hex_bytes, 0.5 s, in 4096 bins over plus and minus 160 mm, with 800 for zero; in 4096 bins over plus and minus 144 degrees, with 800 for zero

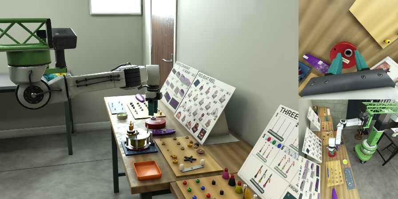R 17 493 1485, -1 100 0, 40 0 92, 40. Base. Camera 564, 0 27 96, 100 1 0

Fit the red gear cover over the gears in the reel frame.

7F58018D580080080093D800800800
